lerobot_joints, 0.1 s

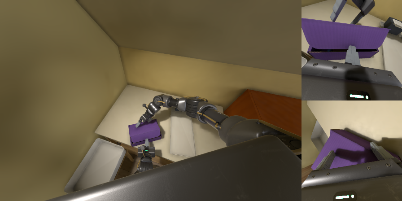R joints 51 14 -81 59 -51 -4 89, 512 -37 99, -4 51 -86, 51 -73 -45, 110. L joints -4 0 -75 80 58 -18 10, 357 -46 107, 86 -21 -46, -23 -97 1, 0. Torso joints 946. Base. Camera 123 -18 876, 61 -15 -78, -24 -97 0
{"right_j1.pos": 50.7, "right_j2.pos": 14.3, "right_j3.pos": -81.1, "right_j4.pos": 59.0, "right_j5.pos": -51.3, "right_j6.pos": -3.6, "right_j7.pos": 89.3, "right_grip.pos": 100, "left_j1.pos": -4.0, "left_j2.pos": 0.3, "left_j3.pos": -74.9, "left_j4.pos": 79.5, "left_j5.pos": 58.3, "left_j6.pos": -18.1, "left_j7.pos": 9.6, "left_grip.pos": 0, "t1.pos": 946.5, "forward.pos": 0.0, "left.pos": 0.0, "turn_left.pos": 0.0}

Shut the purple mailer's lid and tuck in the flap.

{"right_j1.pos": 50.7, "right_j2.pos": 14.2, "right_j3.pos": -81.1, "right_j4.pos": 58.9, "right_j5.pos": -51.3, "right_j6.pos": -3.6, "right_j7.pos": 89.4, "right_grip.pos": 100, "left_j1.pos": -2.7, "left_j2.pos": 0.3, "left_j3.pos": -73.8, "left_j4.pos": 79.0, "left_j5.pos": 56.8, "left_j6.pos": -18.9, "left_j7.pos": 10.2, "left_grip.pos": 0, "t1.pos": 946.4, "forward.pos": 0.0, "left.pos": 0.0, "turn_left.pos": 0.0}
